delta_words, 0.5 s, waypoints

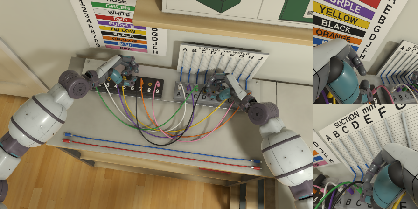R 197 1015 448, -84 53 13, 15 0 99, 0, tips 24 48 134, 28 64 136, 9 56 78. L -85 956 475, 82 56 -12, -14 0 -99, 3, tips 24 -41 133, 27 -75 135, 9 -55 93. Base. Camera 1094, -1 94 35, 100 1 0

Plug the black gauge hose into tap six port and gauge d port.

R down 18 away 1 tipaway 0t504523486i504479485m500500500 L down 1 away 1 open 1t500500499i500500500m500500500 B500500500
